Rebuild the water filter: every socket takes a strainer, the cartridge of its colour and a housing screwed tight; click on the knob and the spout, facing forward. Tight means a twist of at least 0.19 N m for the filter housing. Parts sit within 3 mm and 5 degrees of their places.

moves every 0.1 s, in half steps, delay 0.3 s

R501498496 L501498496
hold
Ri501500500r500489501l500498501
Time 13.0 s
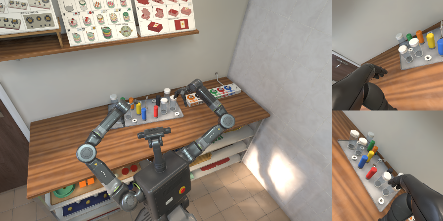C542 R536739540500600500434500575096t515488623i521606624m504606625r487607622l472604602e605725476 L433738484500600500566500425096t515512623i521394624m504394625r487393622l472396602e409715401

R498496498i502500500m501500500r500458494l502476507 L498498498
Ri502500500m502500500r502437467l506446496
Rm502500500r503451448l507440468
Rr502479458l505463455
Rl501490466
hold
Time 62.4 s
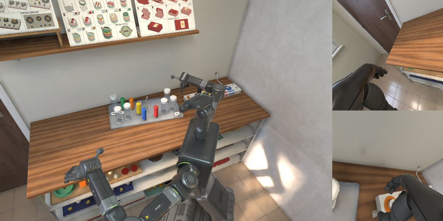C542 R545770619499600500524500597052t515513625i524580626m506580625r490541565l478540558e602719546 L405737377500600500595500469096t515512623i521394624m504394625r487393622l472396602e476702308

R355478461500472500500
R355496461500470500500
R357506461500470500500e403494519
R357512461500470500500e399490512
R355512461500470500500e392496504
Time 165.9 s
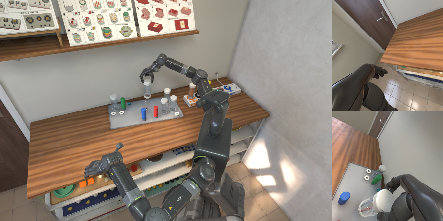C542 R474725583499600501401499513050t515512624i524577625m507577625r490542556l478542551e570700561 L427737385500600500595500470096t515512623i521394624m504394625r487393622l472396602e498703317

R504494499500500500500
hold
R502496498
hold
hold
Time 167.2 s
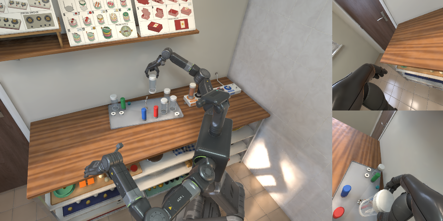C542 R482718586500600500400500509050t515512624i524577625m507577625r490542556l478542551e573699562 L427738385500600500595500470096t515512623i521394624m504394625r487393622l472396602e498703317

B469469480
R518498510500500502500 B462463476
B460460474
B462462476
B467467479
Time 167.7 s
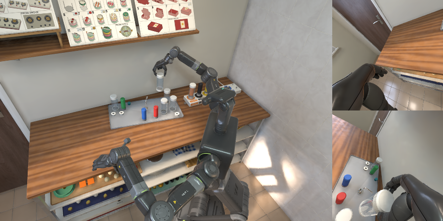C542 R496718594500600500401500513050t515512624i524577625m507577625r490542556l478542551e589699567 L434738395501600500594499467096t515512623i521394624m504394625r487393622l472396602e505703324

Rt503530494i497484497r500501500 B477477485
R488496491 B489488492
B494493496
B489487492
B479475485
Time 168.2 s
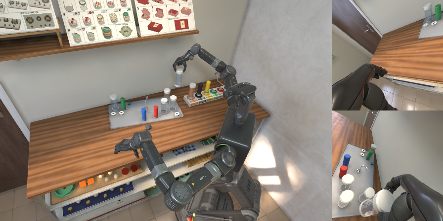C542 R537718613499600500402499521050t515512624i524577625m506577625r490543556l478542551e622699577 L458737420500600500591500459096t515512623i521394624m504394625r487393622l472396602e519703342

B470464479
B465458476
B464456475
B466459477
B473467481
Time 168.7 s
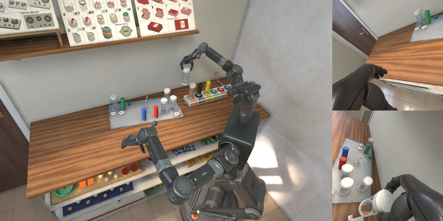C542 R557718622501600500403500526050t516512624i523577625m506577625r490543556l478542551e640699582 L469738433501600500589499455096t515512623i521394624m504394625r487393622l472396602e527703351

B482479487
hold
hold
hold
hold
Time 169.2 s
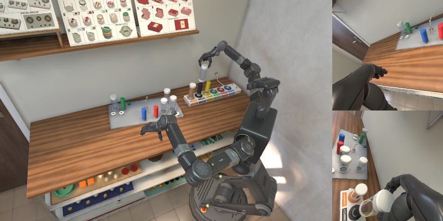C542 R591718635499600500405499532050t516512624i523577625m506577625r490543556l478542551e672699589 L490737453500600500586500449096t515512623i521394624m504394625r487393622l472396602e542703368

hold
hold
hold
hold
hold
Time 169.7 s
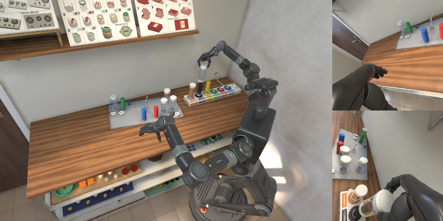C542 R589718635500600500405500532050t516512624i523577625m506577625r490543556l478542551e672699589 L488738452500600500586500449096t515512623i521394624m504394625r487393622l472396602e542703369

R499508496
R502520498t501530494m500486497 L500498498
R504524499
R502520498
R501510496
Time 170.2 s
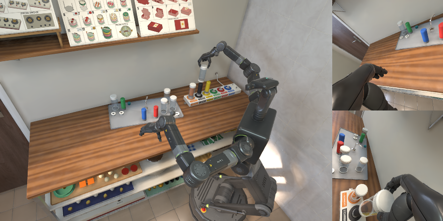C542 R589719634500600500405500532050t516512624i523577625m506577625r490543556l478542551e672699589 L488738452500600500586500449096t515512623i521394624m504394625r487393622l472396602e542703369

hold
R500498498
hold
hold
R502504498502500498500
R502514500505500497500
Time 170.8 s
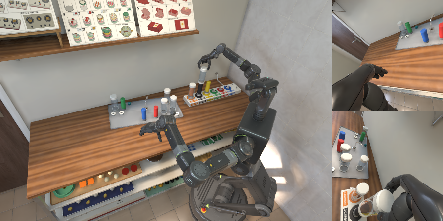C542 R590723635500600500405500532050t515512624i523577625m506577625r490543556l478542551e674701590 L489737452500600500586500449096t515512623i521394624m504394625r487393622l472396602e542703369

R502526500
R500534498502496498500
R500538498500482500500
R500542498500466502500
R502552498500452500500
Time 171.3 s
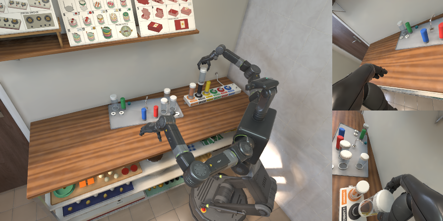C542 R590727635501600502405501532050t515512624i523577625m506577625r490543556l478542551e675702590 L489737452500600500586500449096t515512623i521394624m504394625r487393622l472396602e542703369

R502562498500442500500
R500568498500436500500
R498568498500434502500e454520504
R501564496500438500500e448516503
R501552496502448500500
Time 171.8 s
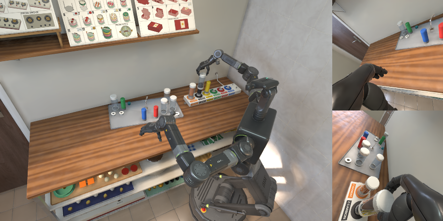C542 R590740635501600502400501497050t515512624i523577625m506577625r490543556l478542551e673707591 L489737452500600500586500449096t515512623i521394624m504394625r487393622l472396602e542703369

R501540496502462500500
R500526498500474500500
R500518498
R502520498
R502520498
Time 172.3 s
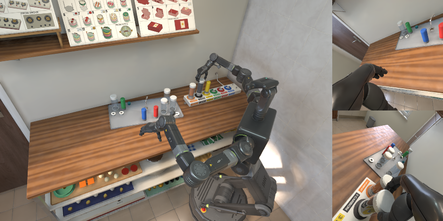C542 R589754635499600503411500455050t515512624i523577625m506577625r490543556l478542551e662712591 L489738452500600500586500449096t515512623i521394624m504394625r487393622l472396602e542703369

R502518498
R500510498
hold
hold
R500500500500526500500t501528495i498485498
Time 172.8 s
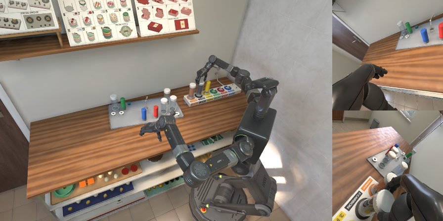C542 R590760635499600502413500452050t515512624i523577625m506577625r490543556l478542551e660714591 L489737452500600500586500449096t515512623i521394624m504394625r487393622l472396602e542703369

R500500500500556502500t501525496i498487498m500488497
R502500500500580502500t501523496i498488498m500489497
R502500500500592502500t500522497i498489499m500490498e590490494
R502500500500596502500t500520497
R502500498499592504500i499490499m500491498
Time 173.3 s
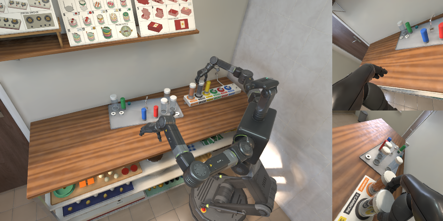C542 R590760635500600502404500473051t515512624i523577625m506577625r490543556l478542551e666715592 L489737452500600500586500449096t515512623i521394624m504394625r487393622l472396602e542703369

R500500498497590503500t501519497
R500500498498590502500t502518498
R500500498498590500500
R500500498498594500500t504518498e475484503
R501502496498602500500
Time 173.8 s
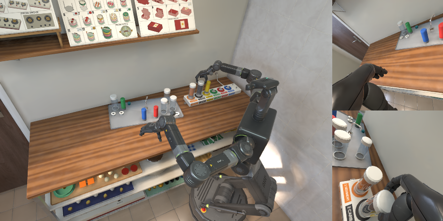C542 R590760635499600501413499549051t513512624i524577626m506577625r490543556l478542551e682713590 L489737452500600500586500449096t515512623i521394624m504394625r487393622l472396602e542703369

R501500496498610500500
R501502496498616500500e413478505
R501502496498620500500
R501500494498620498500i498491498
R501500494498618498500t504518498
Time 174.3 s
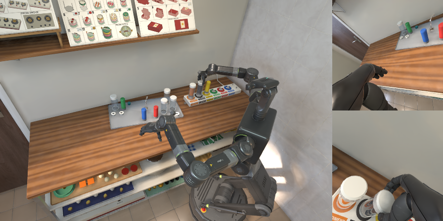C542 R590760635499600500479499598051t513512624i524577626m506577625r490543556l478542551e675710591 L489737452500600500586500449096t515512623i521394624m504394625r487393622l472396602e542703369

R499502496498620498500e377502480
R499500494498614500500
R499500494498598500500i499491499
R499500494496574499500
R497500493496542499500
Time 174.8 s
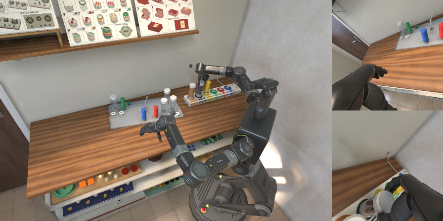C542 R591760635500600501572500570051t514511624i523577625m506577625r490543556l478542551e649707589 L489737452500600500586500449096t515512623i521394624m504394625r487393622l472396602e542703369

hold
R499500496
hold
Rt502515499m501491498
R499500496500498502500t501507500i499496500m500496499
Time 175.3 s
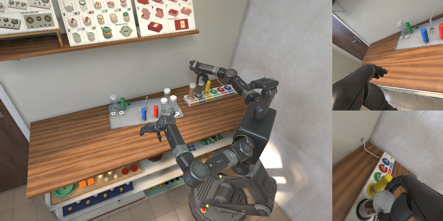C542 R591760635501600501594499533051t515512624i523578626m506578625r490543556l478542551e633710584 L489738452500600500586500449096t515512623i521394624m504394625r487393622l472396602e542703369

R498500498500496502500t500499500i500501500m499500500
R498500498498494502500i500501500m500501500
R498500498498492500500t500498500i500501500m500501500
R499500496498492500500t500498500i500502500m501502500
R501500496498490500500t500496500i500503500m500503500
R501498496498476502500t500498500i500505500m500506500r500498503l501498502e529490509
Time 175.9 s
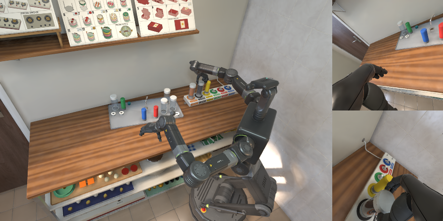C542 R590760635500600501594500535054t515510624i523580626m506579625r490543556l478542551e633710585 L489737452500600500586500449096t515512623i521394624m504394625r487393622l472396602e542703369

R500496498500452502500r500497504l500499503
R502496500500424500500m500502500r500498506l501498506
R504498501500404500500t500501500l500499503e596486522
R504498501500390500500
R502498498500386502500i500499500r500500502l500500502
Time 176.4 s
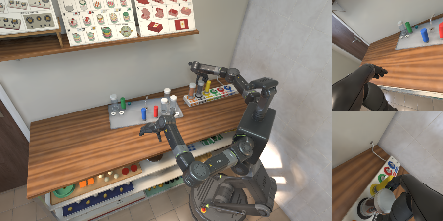C542 R590760635500600500585500552063t515508624i523585626m506586625r490541559l478541553e639708587 L488738452500600500586500449096t515512623i521394624m504394625r487393622l472396602e542703369

R500496498500386500500r500500502
R500496498500386500500r500500502e602512501
R500496500500386500500r500500502l501500502
R500496500500388502500
R500498500500394502500
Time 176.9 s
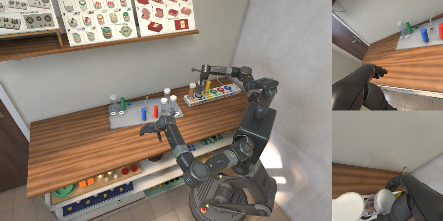C542 R590760635500600500512500599062t515508624i523585626m506586625r490540564l478539558e664708591 L489737452500600500586500449096t515512623i521394624m504394625r487393622l472396602e542703369

R500496500500404502500
R500496500500410502500
R500496500500414502500e500506502
R502498500500412502500
R500496500500410502500
